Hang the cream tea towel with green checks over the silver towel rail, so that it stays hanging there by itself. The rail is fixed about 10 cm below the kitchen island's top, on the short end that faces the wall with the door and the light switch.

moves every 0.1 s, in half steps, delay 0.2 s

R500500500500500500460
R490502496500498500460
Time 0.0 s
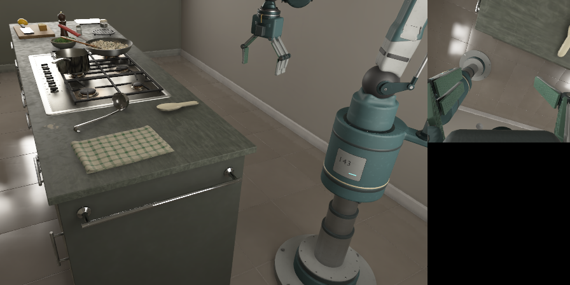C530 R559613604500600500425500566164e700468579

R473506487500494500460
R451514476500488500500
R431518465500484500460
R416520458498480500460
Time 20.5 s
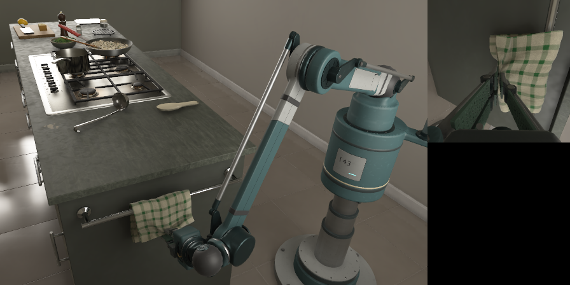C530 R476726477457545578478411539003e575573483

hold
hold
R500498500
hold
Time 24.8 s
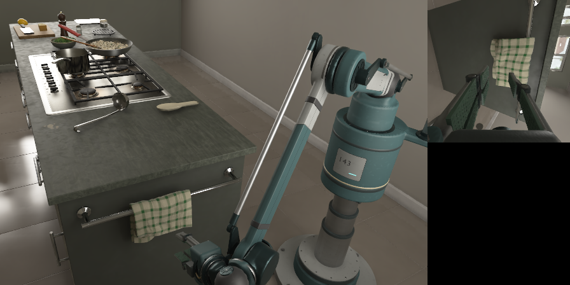C530 R491712450457542579480409537050e589569473

hold
hold
R500500500
hold
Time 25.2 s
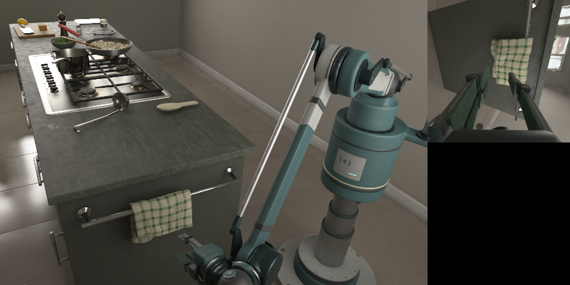C530 R492711448456542579480409537050e590569472

hold
hold
hold
hold
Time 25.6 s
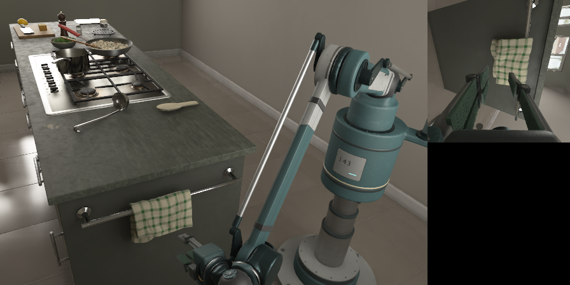C530 R492711448456542580480409537050e590569472

hold
hold
hold
hold
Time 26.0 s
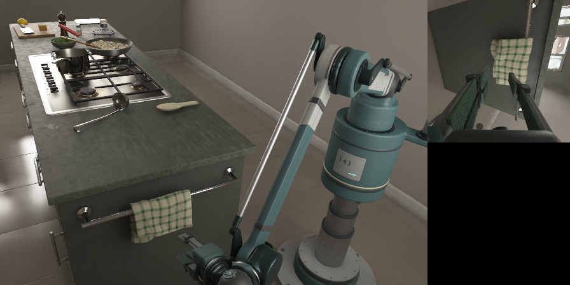C530 R492711448456542580480409537050e590569472

hold
hold
hold
hold
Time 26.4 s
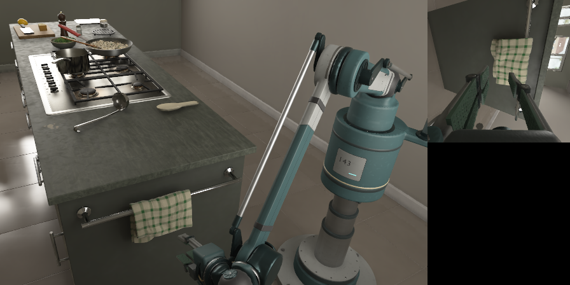C530 R492711448456542580480409537050e590569472

done
